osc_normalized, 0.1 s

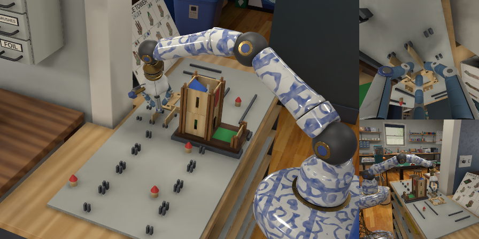R 657 -189 66, 1 -30 -95, 50 -82 26, 26, tips 0 -21 147, 18 10 147, -18 11 146. Base. Camera 36 1105 991, 32 -76 -57, -91 -41 4

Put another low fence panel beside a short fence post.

[0.000, -0.002, -0.048, 0.000, 0.000, 0.000, 0.63, 0.000, 0.000, 0.000, 0.000, 0.000, 0.000, 0.000, 0.000, 0.000, 0.000, 0.000, 0.000]
